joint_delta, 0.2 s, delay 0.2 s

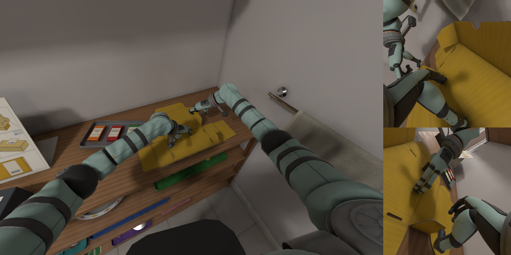R joints 55 32 -24 55 104 -77 -57, 637 -183 925, 31 9 -95, 15 98 14, 26, tips 13 13 90, 13 66 91, 5 37 62. L joints 61 13 -54 67 69 -62 1, 539 -80 873, 15 4 -99, -37 93 -2, 81, tips 14 10 102, 18 -89 104, 4 -89 105. Torso joints 292. Base. Head -13 43. Camera 111 -19 1420, 66 -17 -74, -23 -97 2

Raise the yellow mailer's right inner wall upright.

R508507504491511487499501t500500500i500500500m500500500 L496496498487498510490490t503495501i500500500m501504501 B500500500
